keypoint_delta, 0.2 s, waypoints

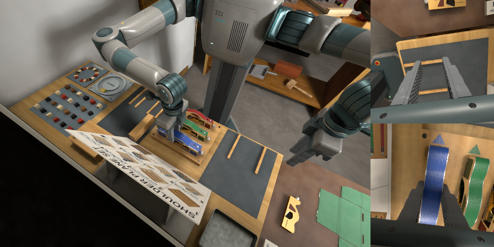R -27 588 360, 0 100 1, 53 -1 85, 32. L 363 480 223, 0 100 0, -53 0 -85, 40. Base. Camera 649, 3 81 58, 100 -3 0

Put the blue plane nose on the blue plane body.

R500498501517500525484501472 L500500501500499499500500499 B500500500
